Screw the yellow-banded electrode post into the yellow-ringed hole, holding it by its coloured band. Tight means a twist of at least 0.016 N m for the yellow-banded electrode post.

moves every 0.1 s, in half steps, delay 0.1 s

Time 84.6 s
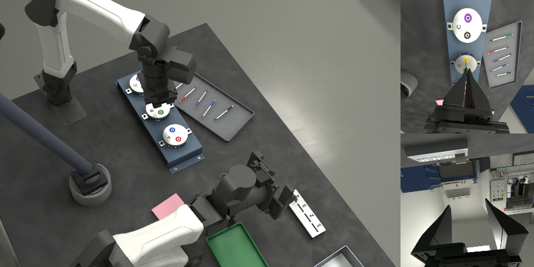C557 R559797406580527554443506582075 L483800474507600504599493510004

L477504492504662515500
L477504494505608514516
L476504496503528513500
L478504497500452508500
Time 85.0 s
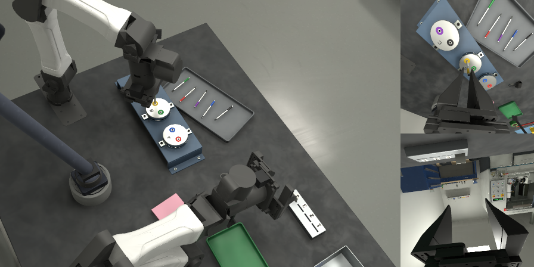C557 R559797406580527554443506582075 L483800474506600502584497446020

L484502496497390503500
L487502495496346501500
L486502497494318501500
L486502497494304499500
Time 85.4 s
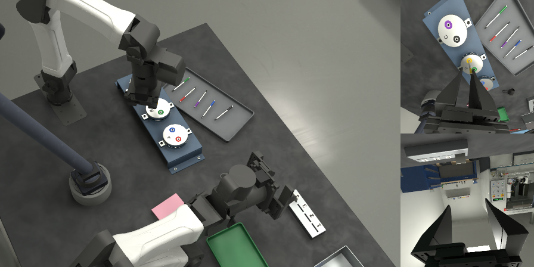C557 R559797406580527554443506582075 L482801473504600503597497475020

L484500496494296499500
L484502498494292499500
L483502496494290501500
L483500494494290501500
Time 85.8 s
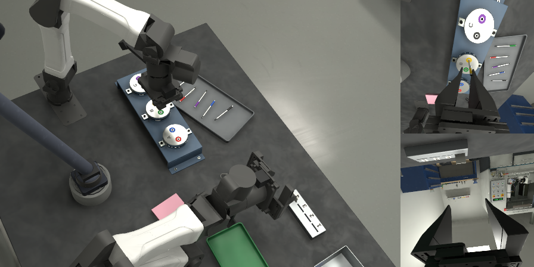C557 R559797406580527554443506582075 L482801474504600503586495551020

L486500490492292500500
L491498487492292498500
L495498486493292496500
L499496485493292496500
